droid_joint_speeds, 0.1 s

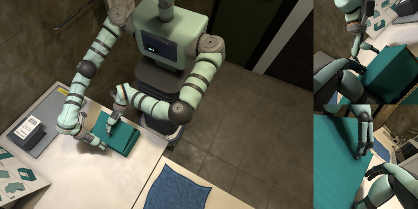R joints 65 22 -37 50 111 -92 -33, 574 -70 882, -8 -1 -100, 6 100 -1, 68, tips 12 -1 104, 18 79 105, 4 79 106. L joints 86 23 -89 102 67 -104 139, 474 -44 916, 14 1 -99, -99 -2 -14, 75, tips 13 5 104, 17 -82 105, 3 -84 105. Torso joints 269. Base. Camera 660 331 1757, -41 -26 -87, -50 86 -2

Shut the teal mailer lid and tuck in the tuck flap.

[-0.02, 0.02, 0.00, 0.07, 0.00, 0.00, 0.04, 0.15, 0.000, 0.000, 0.000, 0.000, 0.000, 0.000, 0.000, 0.000, 0.000, -0.04, -0.01, 0.02, 0.15, 0.11, -0.07, 0.16, 0.23, 0.000, 0.000, 0.000, 0.000, 0.000, 0.000, 0.000, 0.000, 0.000, 0.000, 0.000, 0.000, 0.00]
